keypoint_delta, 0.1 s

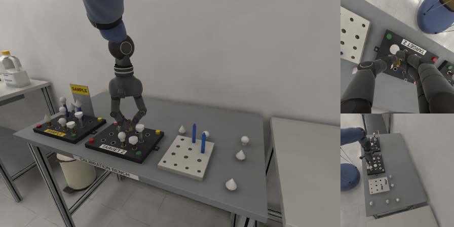R -157 327 584, -3 100 1, -100 -3 0, 1, tips 0 -13 176, 15 5 175, -15 14 179. Base. Camera 462, -1 45 89, 100 2 0

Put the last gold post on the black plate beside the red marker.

R452496517491501500500501499t500506498i500500500m500490496 B500500500
